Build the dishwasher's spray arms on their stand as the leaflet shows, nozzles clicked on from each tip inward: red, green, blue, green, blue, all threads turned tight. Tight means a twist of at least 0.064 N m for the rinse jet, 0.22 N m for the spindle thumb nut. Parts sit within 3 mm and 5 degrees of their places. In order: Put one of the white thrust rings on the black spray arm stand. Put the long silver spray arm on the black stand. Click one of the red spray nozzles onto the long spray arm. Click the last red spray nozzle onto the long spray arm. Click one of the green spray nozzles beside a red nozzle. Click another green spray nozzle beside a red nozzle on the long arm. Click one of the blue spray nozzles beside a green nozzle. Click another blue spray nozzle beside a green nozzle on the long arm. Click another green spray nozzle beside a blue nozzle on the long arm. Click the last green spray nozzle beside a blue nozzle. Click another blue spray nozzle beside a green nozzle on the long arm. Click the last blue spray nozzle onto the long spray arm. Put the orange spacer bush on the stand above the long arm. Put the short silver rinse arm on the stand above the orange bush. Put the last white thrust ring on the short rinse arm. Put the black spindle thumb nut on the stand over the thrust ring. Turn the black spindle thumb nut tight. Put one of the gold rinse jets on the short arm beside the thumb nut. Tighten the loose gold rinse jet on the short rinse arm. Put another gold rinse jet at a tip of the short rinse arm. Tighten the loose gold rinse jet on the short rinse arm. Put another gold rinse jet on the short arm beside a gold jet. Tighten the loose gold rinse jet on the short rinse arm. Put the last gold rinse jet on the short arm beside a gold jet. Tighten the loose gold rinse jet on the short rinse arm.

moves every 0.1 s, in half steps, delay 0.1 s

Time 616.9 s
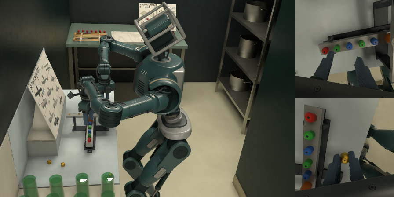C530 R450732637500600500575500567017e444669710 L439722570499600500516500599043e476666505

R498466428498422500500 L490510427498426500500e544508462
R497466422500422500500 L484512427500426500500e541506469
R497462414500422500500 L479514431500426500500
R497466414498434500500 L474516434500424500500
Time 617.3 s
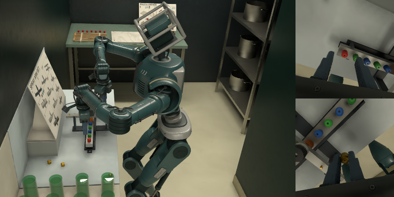C530 R450724619500600501524499597017e438665693 L435724554500600500460500592043e485668498

R499478424498458500500 L470520435498426500500
R500490447500480500500 L461524439498426500500
R499496475 L452528444500426500500e498504502
L443530448500426500500
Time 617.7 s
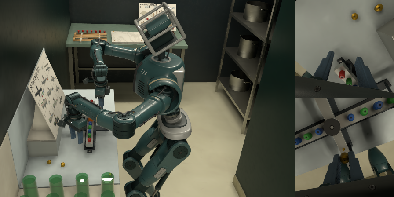C530 R450721608500600501504499600017e436665681 L427730540501600500417500556043e488670496

L431532456498426502500
L419542468498426500500
L407548478500428500500
L408548490498444502500
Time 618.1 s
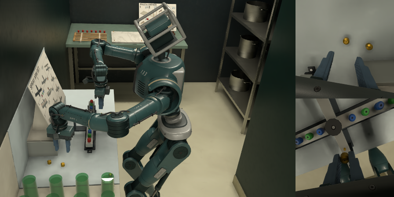C530 R450721608500600500504500600017e436665681 L410738532501600501400501503043e478674503

L422546503498466502500
L447534508500486502500
L476516508
hold
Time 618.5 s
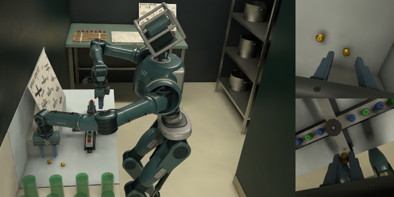C530 R449721608500600500504500600017e436665681 L398745532501600500401501487043e469678512

L500498502
hold
hold
R502518500 L500518498500500500488e500502502
R502534498 L500538498e499510504
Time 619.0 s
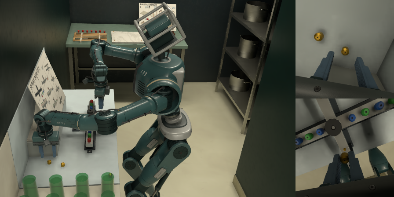C530 R449721608500600500505500600017e436665681 L398745533500600500401500487043e469678512

R500536498 L498544500
R500530500 L498538498
R500520500 L500522500
R500514500
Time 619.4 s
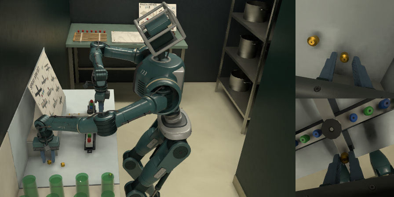C530 R450728608500600500504499600017e436669681 L398754532500600500401500487031e468682513

R500510500
R500510500
R500506498
hold
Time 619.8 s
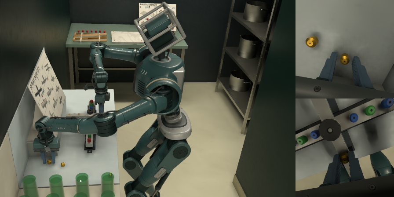C530 R450730608500600500505500600017e436670681 L398754532500600500401500487031e468682513

R500508498498500500500
hold
hold
R500508498500546500505e500496498
R500508498500592500500
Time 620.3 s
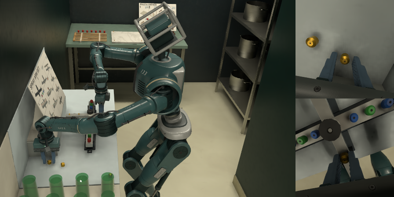C530 R450730608500600500509500600017e436669681 L398754532500600500401500487031e468682513

R500508498500610502500
R500508498500612502500
R500508498500612500500e500494498
R500508498500612500500
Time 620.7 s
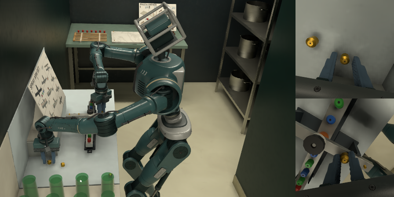C530 R450730608499600500578501562017e436668681 L398754532500600500401500487031e468682513

R500508498500612502500
R500508498500612502500
R500508498500614500500
R500508498500614500500e501494496
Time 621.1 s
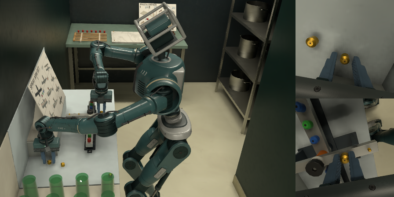C530 R450730608499600501599501484017e436668680 L398754532500600500401500487031e468682513

R500508498500612500500
R500508498500612502500
R500508498500612502500
R500508498500612500500
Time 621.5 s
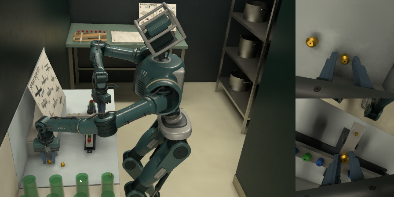C530 R450730608499600501554501416017e436666680 L398754532500600500401500487031e468682513

R500508498500612500500e500490498
R500508498500612502500
R500508498500612502500
R500508498500612500500
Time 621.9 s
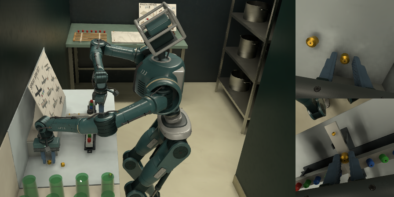C530 R450730608499600501474501404017e436664679 L398754532500600500401500487031e468682513

R500508498500612500500
R500508500500606500500e502490498
R500508500500566500500e501494496
R500506500500524500500
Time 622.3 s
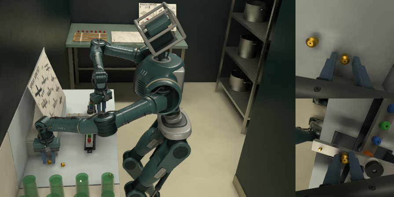C530 R450730608501600501414501449017e436663680 L398754532500600500401500487031e468682513

hold
hold
R500506500500452500510
R500504500500402498508
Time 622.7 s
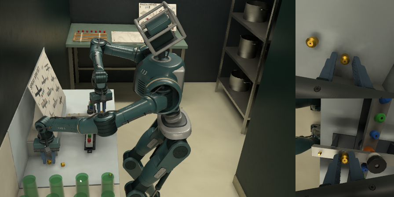C530 R450730608500600501414501449017e436663680 L398754532500600500401500487031e468682513

R500504500500382498500
R500498500498382498500e500506500
R500496500498382498500
R500496500498382498500
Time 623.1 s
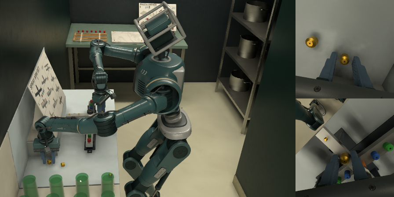C530 R450730608500600501483501401025e436665680 L398754532500600500401500487031e468682513

R500498500498382498500e500506500
R500500500498382500500
R500500500500380500500
R500500500500380498500e500502500
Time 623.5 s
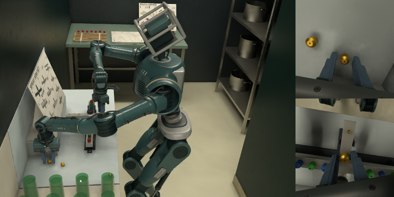C530 R450730608500600500566500425025e436667680 L398754532500600500401500487031e468682513

R498500500500382498500
R498500500500382500500
R500500500500382498500 L500500500
R502502500500382498500e500502502
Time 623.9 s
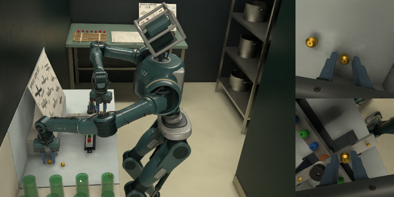C530 R450730608500600501600500505025e436669680 L398754532500600500401500487031e468682513

R500500500498382498500
R500500500498382498500
R500500500500382500500e498506498
R500500500500382500500
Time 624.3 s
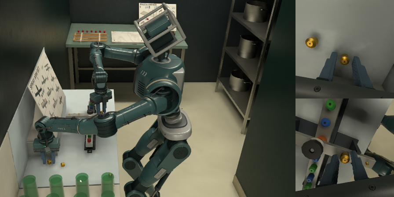C530 R450730608500600500559499581025e436670681 L398754532500600500401500487031e468682513

R500500500500382498500
R500502500500382498500e500504498
R500500500498380498500
R500500500498380498500
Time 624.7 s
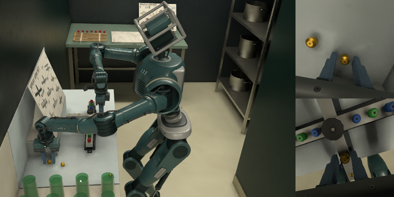C530 R450730608500600501474499597025e436671680 L398755532500600500401500487031e468682513

R500500500498382498500e500502498
R500500500500382500500
R500500500500382500500
R500500500500390498500
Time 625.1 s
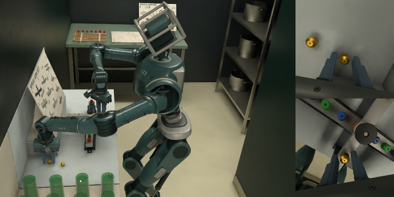C530 R450730608500600501409499540025e436671680 L398754532500600500401500487031e468682513

R500500500500432498500
R500500500498476500500
hold
R500500500500500500500
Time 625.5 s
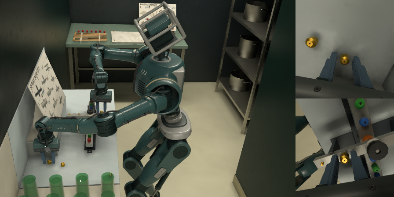C530 R450730608500600500400500500025e436672681 L398754532500600500401500487031e468682513

R500500500500508500488
R500500500500550500500e501494496
R500500500500594500500
R500500500502614502500e500490500
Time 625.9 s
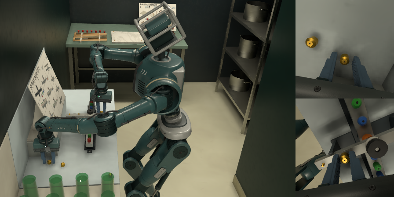C530 R450730608500600500403500525018e436672681 L398754532500600500401500487031e468682513

R500500500502618502500
R500500500502618502495
R500500500500618502500
R500500500500620502500e500494498
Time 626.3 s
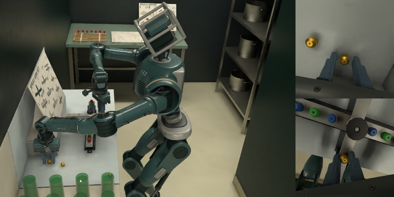C530 R450730608500600501458499591017e436671681 L398754532500600500401500487031e468682513

R500500500502620502500
R500500500502618502500
R500500500500618500500e502490500
R500500500500618500500
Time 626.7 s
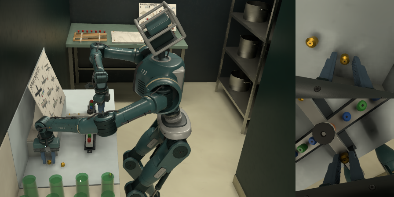C530 R450730608500600501544499590017e436669681 L398754532500600500401500487031e468682513

R500502500502618502500
R500502500502618502500
R500502500500618502500
R500502500500618502500
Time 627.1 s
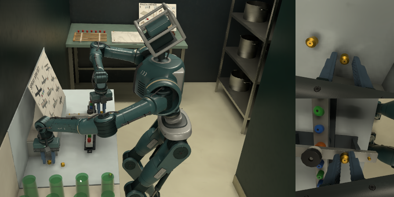C530 R450730608500600501598500522017e436669680 L398754532500600500401500487031e468682513

R500502500500620502500e500490498
R500502500500620502500
R500502500502618502500
R500502500502618500500
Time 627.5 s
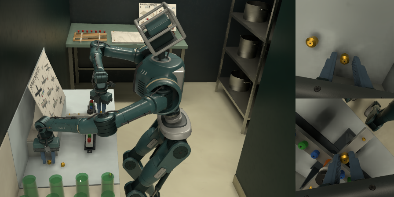C530 R450730608500600500578500437017e436667680 L398754532500600500401500487031e468682513

R500502500500618502500e501492496
R500502500500618502500
R500502500502618502500e500490498
R500502500502618500500
